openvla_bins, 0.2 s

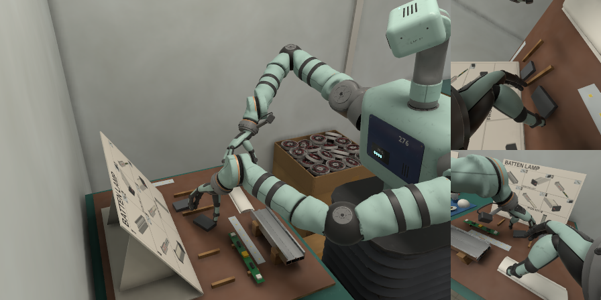R 54 53 1075, 22 97 -6, -92 19 -33, 70, tips 13 -2 104, 18 81 105, 4 81 105. L -60 180 1019, -17 94 31, 75 33 -58, 71, tips 13 3 104, 18 -81 105, 4 -81 105. Base. Camera 1532, 0 -87 -49

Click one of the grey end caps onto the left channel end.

128 128 128 128 128 128 220 128 128 128 128 128 128 128 128 128 128 133 131 128 128 128 226 128 128 128 128 128 128 128 128 128 128 128 128
